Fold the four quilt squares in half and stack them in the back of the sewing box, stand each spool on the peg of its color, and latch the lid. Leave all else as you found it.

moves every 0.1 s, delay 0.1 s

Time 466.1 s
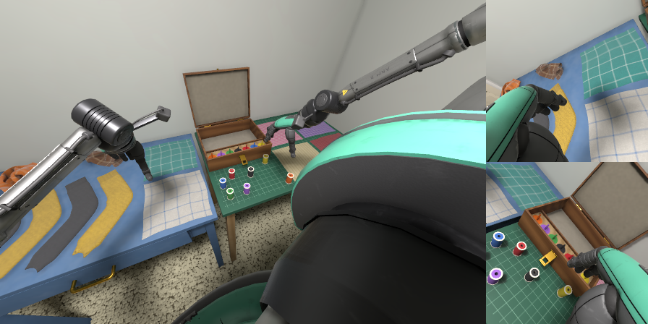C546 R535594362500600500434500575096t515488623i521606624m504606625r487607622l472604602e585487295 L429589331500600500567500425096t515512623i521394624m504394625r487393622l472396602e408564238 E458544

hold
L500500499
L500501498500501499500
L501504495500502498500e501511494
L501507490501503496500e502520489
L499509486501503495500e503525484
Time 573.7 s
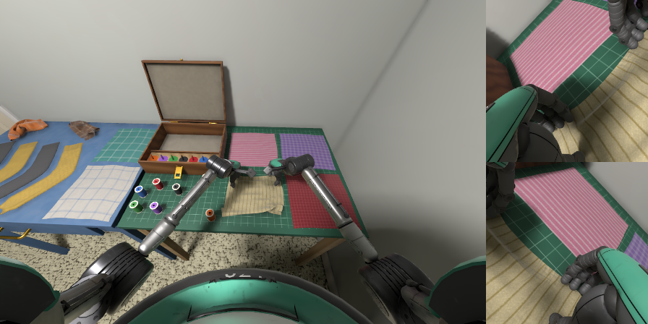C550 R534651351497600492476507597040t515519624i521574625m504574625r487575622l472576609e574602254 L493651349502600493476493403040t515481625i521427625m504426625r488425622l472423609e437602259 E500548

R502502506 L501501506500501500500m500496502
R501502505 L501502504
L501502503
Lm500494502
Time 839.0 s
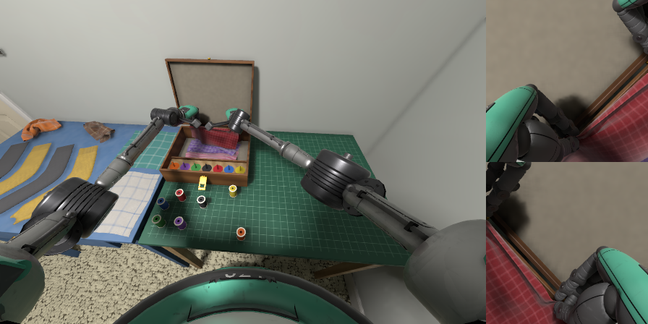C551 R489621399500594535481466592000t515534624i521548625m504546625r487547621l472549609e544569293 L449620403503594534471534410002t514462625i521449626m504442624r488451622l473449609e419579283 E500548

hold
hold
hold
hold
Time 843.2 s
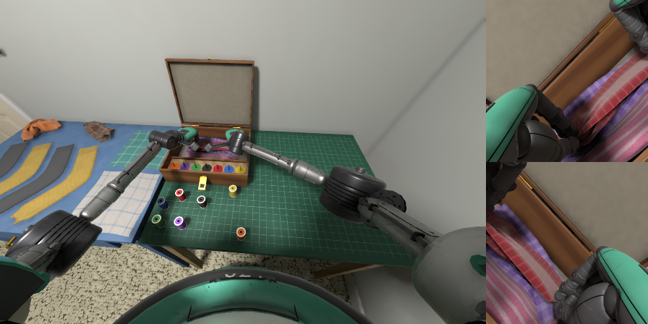C551 R488636380499597524481476595000t515534624i521548625m504546625r487547621l472549609e555577289 L448635382504597524471524407002t514462625i521449626m504442624r488451622l473449609e411587268 E500548

R499501492497500500500 L500502493497500501500
R500501492497500500500 L500501493497500500500
R499501491497500500500 L500501493497500500500e495497499
R500501491497500500500 L500501493497500500500
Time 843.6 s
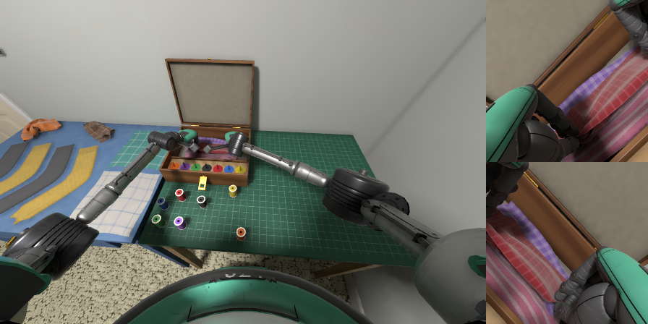C551 R488637376499598520481480596000t515534624i521548625m504546625r487547621l472549609e557578288 L447636379503598520471520406002t514462625i521449626m504442624r488451622l473449609e409587267 E500548

R500500491497500500500 L499500494497500500500
R500500491497500500500 L500501493497500500500
R500501492497500500500 L500501494497500500500
R500500493497500500500 L500501495497500500500
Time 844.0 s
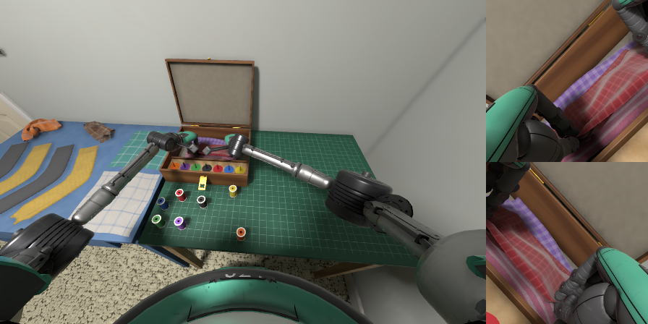C551 R487637373499599517481483597000t515534624i521548625m504546625r487547621l472549609e558579288 L447637376503599516471516406002t514462625i521449626m504442624r488451622l473449609e408587267 E500548

R500500495e503497502 L500500496
R499500497 L500499498499500500500
hold
R500500499 L500500499
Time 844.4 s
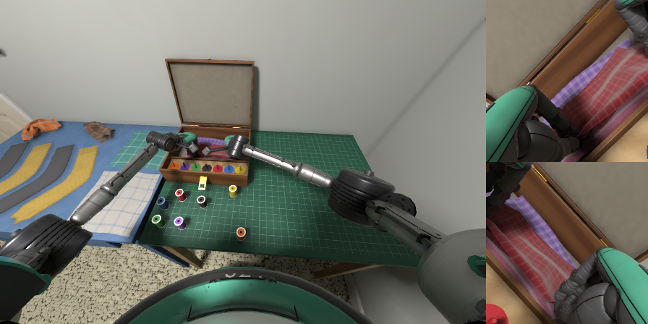C551 R487637371499599515481485597000t515534624i521548625m504546625r487547621l472549609e559578288 L447637375503599514471514405002t514462625i521449626m504442624r488451622l473449609e408587267 E500548

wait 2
L500499500
hold
R500500500499500500500t500506499i500497499m500500499r500501500l500501500 Lt501490497i500505498m500499500r500499500l499499501
Rt500502499i500504500m500507500r500508501l498507501 L500500500t501497498i500498500m500497501r499493500l499493501
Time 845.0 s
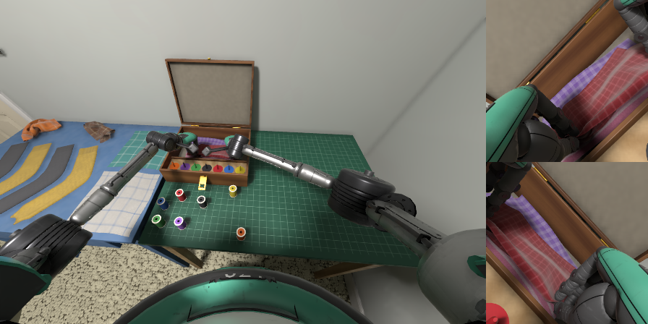C551 R487638371499599514481486597000t515534624i521548625m504546625r487547621l472549609e559578288 L447637375503599514471514405002t514462625i521450626m504442624r488451622l473449609e408587266 E500548

Rt500496500i500513501m500514501r499517502l499514500 L500500501t501506499i500489501m500494501r500487500l499487501
R500500501t500493500i500516500m500518501r500513500l500517500 Lt501509499i500485501m500494501r500484501
R500500502499500501500i500514500m500512501l501511500 L501500501499501500500i500485500r500489500l501489499
R499500502m500506500r501505499l501506500 L500501502i500493499l501494499
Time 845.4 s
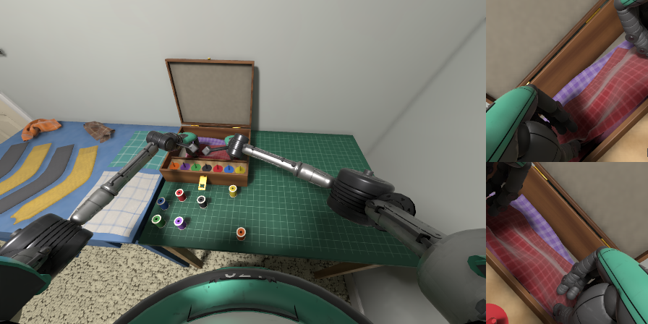C551 R487638371498599513481487597019t515529624i521563625m504564626r487562622l472566610e559578289 L447637375503599513470513405019t515470624i521437626m504435625r487435622l472436610e408587267 E500548

R500501502499500500500i500503500 L500501502499500500500
L500501502
R500501502499500500500 L500500502499500500500
R500501502 L500500502
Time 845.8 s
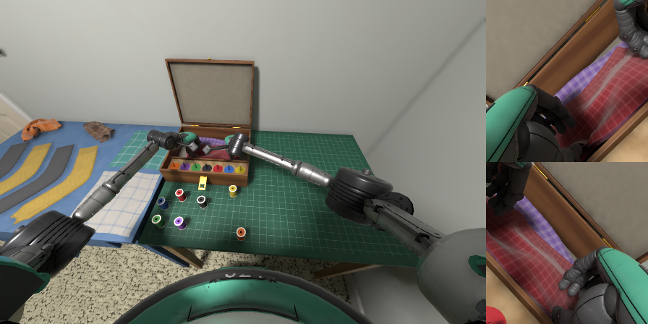C551 R487638372498599512481488598022t515528624i521565625m504565625r488566622l472568610e558578289 L447637376503599512470512405022t515472624i521435626m504435625r487434622l472432609e409586268 E500548

R500501502499500500500 L500500502
R500500502499500500500 L500500502499500500500
L500500501
R500500501
